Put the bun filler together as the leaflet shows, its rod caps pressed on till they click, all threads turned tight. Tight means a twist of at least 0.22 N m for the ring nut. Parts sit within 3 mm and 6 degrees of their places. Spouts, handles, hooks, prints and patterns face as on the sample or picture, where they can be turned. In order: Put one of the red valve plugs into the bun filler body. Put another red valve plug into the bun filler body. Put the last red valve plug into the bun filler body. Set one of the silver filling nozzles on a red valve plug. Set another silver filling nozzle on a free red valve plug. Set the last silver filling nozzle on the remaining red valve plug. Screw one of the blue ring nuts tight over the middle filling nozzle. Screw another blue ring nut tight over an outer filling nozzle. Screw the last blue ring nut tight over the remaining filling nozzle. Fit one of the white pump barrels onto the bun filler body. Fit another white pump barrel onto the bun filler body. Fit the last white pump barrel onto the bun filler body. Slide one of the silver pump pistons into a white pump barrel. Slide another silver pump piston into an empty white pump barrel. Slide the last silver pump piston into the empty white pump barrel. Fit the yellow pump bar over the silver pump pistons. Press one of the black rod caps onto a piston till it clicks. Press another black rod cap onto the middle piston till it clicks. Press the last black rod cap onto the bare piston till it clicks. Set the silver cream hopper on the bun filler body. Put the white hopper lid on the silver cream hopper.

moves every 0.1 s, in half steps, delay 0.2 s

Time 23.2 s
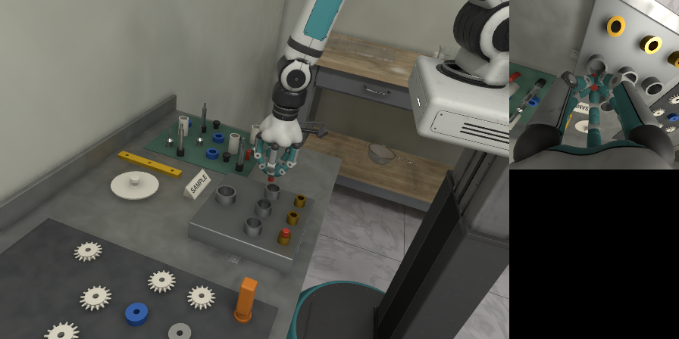C533 R535627446500600500421500439010t500487646i512496647m508510647r492510647l487496646e562466451

R533498466i483506489m489484488r511486489l516506489
R517498484t500511494i484505490m490485490r510488491l514505491
R507498496t500509495i487505492m492488492r508490493l511504493
hold
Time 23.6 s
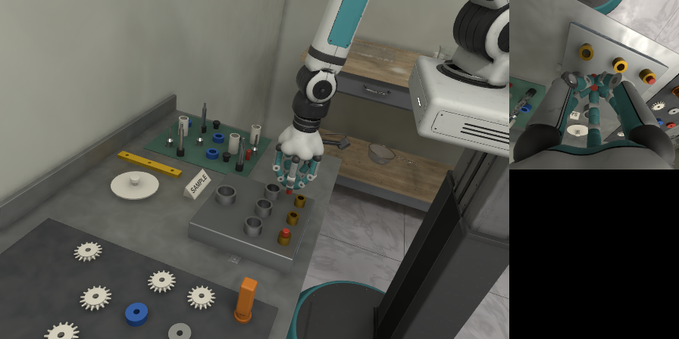C533 R541626440500600500421500439009t500487646i512496647m508510647r492510646l488496646e565465445

hold
hold
hold
R502496502e510502500
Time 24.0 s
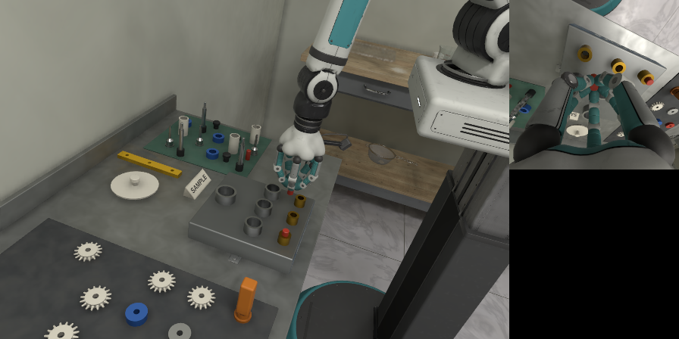C533 R541626440500600500421500439010t500487646i512496647m508510647r492510647l487496646e565465445

Re519504502
Re523506503
Re523506503
Re528508504
Re532510505
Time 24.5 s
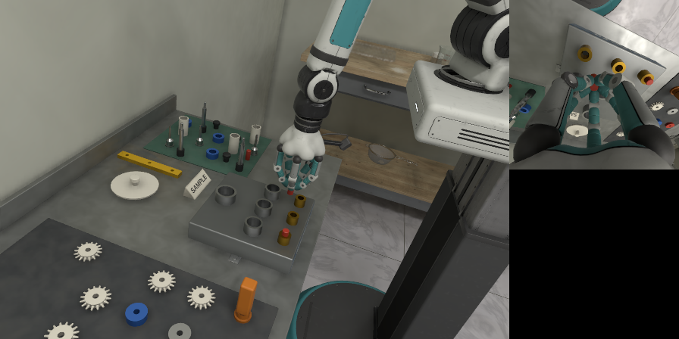C533 R541626440500600500421500438010t500487646i512496647m508510647r492510647l487496646e569466445

Re536512504
Re536514506
Re538514506
Re538516506
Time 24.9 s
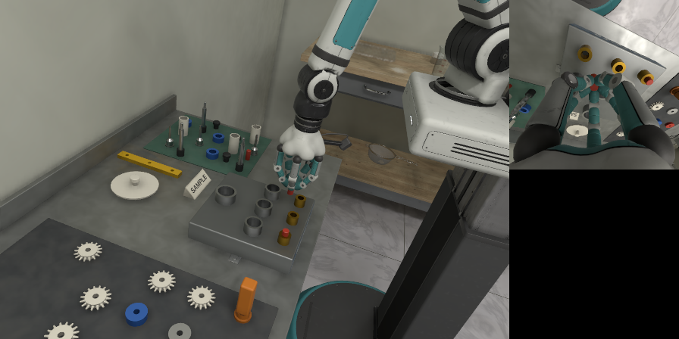C533 R541626440500600500421500438010t500487646i512496647m508510647r492510647l487496646e576468447

Re538518506
Re538520506
Re536520506
Re534520505
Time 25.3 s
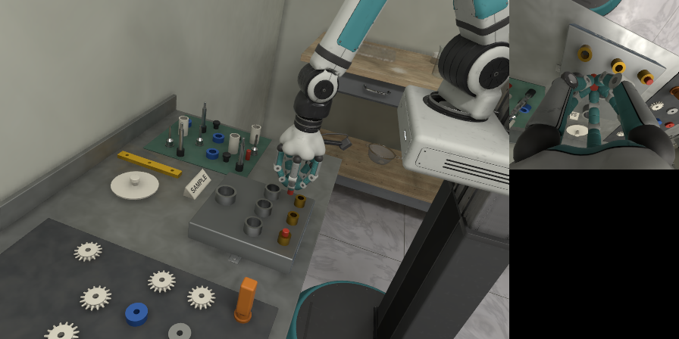C533 R541626440500600500421500438010t500487646i512496647m508510647r492510647l487496646e585472448

Re528518504
R502500502e523516503
Re517514502
hold
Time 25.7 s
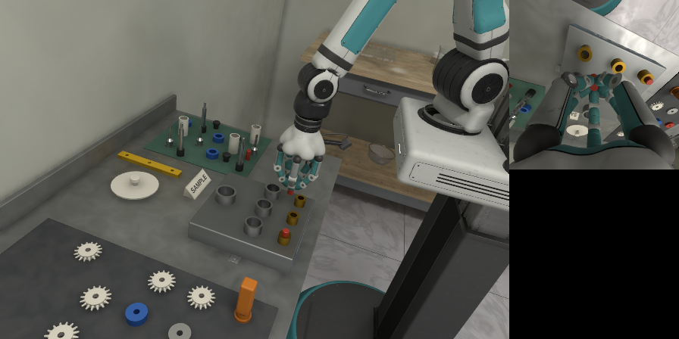C533 R541626440500600500421500438010t500487646i512496647m508510647r492510647l487496646e591475450

Re506506501
hold
hold
hold
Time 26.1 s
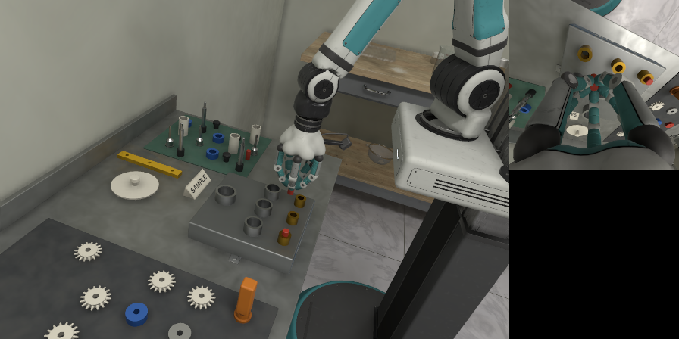C533 R541626440500600500421500438010t500487646i512496647m508510647r492510647l487496646e593477450

hold
R504502481m491487491
R508504461
R511506446
R510508443
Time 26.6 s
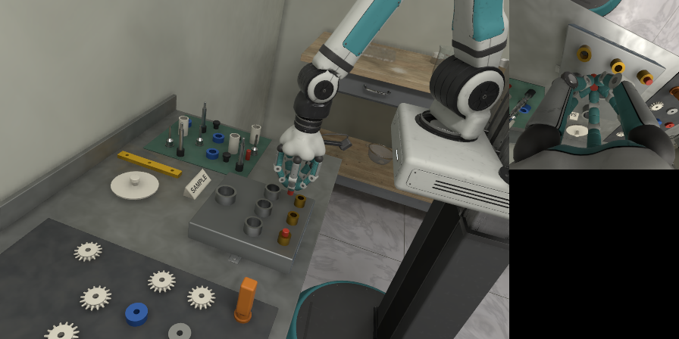C533 R541627436500600500421500439010t500487646i512496647m508510647r492510647l487496646e593477448

R507516459
R504520481
R503514495i486505492r509489492l512504493
hold
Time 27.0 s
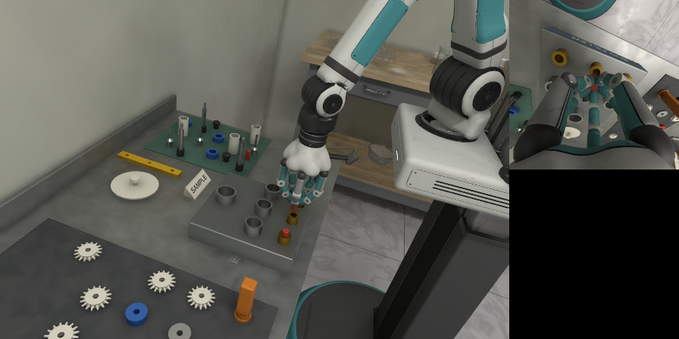C533 R543629427500600500421500438010t500487646i512496647m508510647r492510647l487496646e590479444

hold
Ri487505492r508490492l511504493
hold
R503502503498500500500
R503504505496500501500
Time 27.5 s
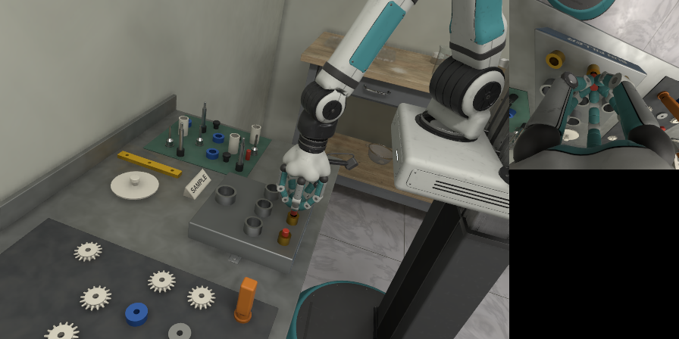C533 R543631426500600500421500438010t500487646i512496647m508510647r492511646l487496646e590479443

R503508505496500501500
R502510502
R502510502
R502510502
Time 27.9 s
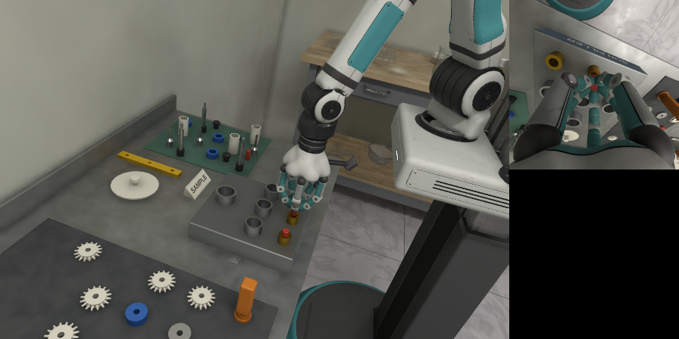C533 R543632427500600498421498439010t500487646i512496647m508510647r492511646l487496646e588480444

R502510502
R502510502
R500510502
R500508502
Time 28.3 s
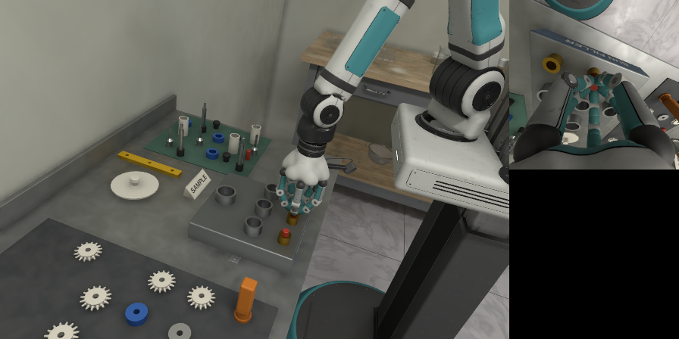C533 R543635427500600498421498439010t500487646i512496647m508510647r492511646l487496646e586481443

R502508502
R502508502
R502506502
Ri486505492m491486491r509489493l512504493
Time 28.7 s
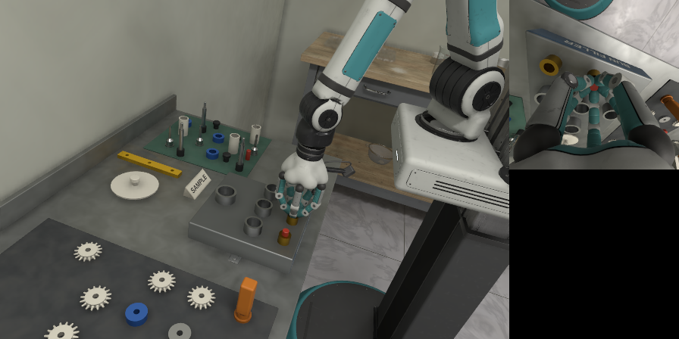C533 R543637427500600498421498439010t500487646i512496647m508510647r492511646l487496646e584482442

Rt500511494i485505490m490485489r510488491l514505491
Rt500512493i483506489m489484488r511486490l516506490
R502498502t500513493i482506488m488483487r512486489
hold
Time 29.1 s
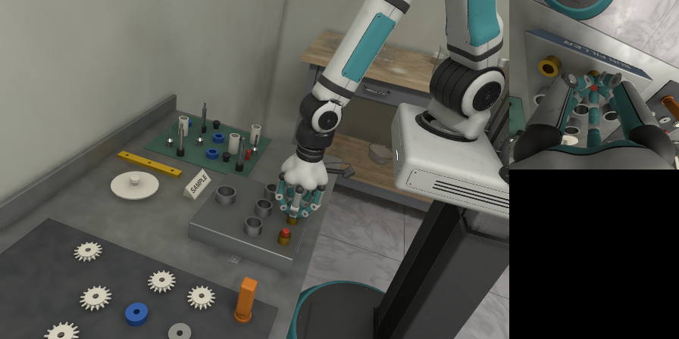C533 R543637427500600498421498439010t500487646i512496647m507510647r492510646l487496646e584482442

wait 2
Rt500511494i485505491m490485490r510488491l514505492
Rt500505498i493502497m496494496r504495497l506502497
Rt500499500i501500500m500500499r500501500l499500500
Rm500501500
Rr500500499
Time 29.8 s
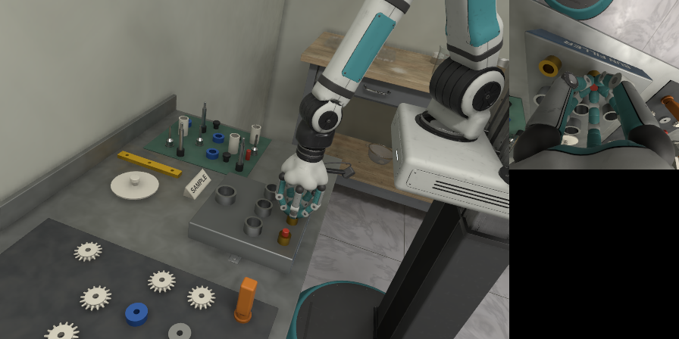C533 R543637427500600498421498439011t500487647i512496647m508510647r492511647l487496646e584482442

Rt500499499i501500499m500500499r500500499l500500499
Rt500498499i502499499m501501499r499502499l498499499
Rt500494500i506498500m504506500r496505500l494498500
Rt500493500i507498500m506507499r496506500l493498500
